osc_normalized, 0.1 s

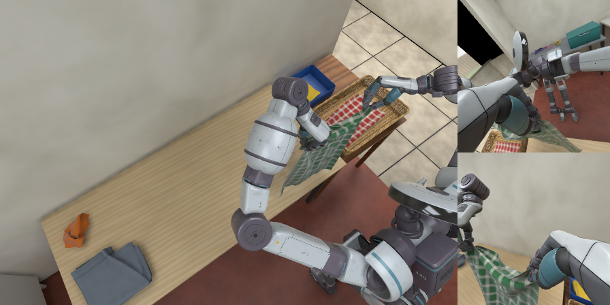R 527 -138 581, 7 58 -81, 97 13 18, 0, tips 21 49 153, 31 63 155, 6 59 154. L 531 155 581, 0 0 -100, 88 48 0, 0, tips 21 -46 154, 30 -63 155, 9 -63 155. Base. Camera 291 626 1500, 37 -22 -90, -57 -82 -4

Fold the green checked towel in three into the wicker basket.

[0.000, 0.000, 0.000, 0.000, 0.000, 0.000, 1.00, 0.000, 0.000, 0.000, 0.000, 0.000, 0.000, 0.000, 0.000, 0.000, 0.000, 0.000, 0.000, 0.000, 0.000, 0.000, 1.00, 0.000, 0.000, 0.000, 0.000, 0.000, 0.000, 0.000, 0.000, 0.000, 0.000, 0.000, 0.000]
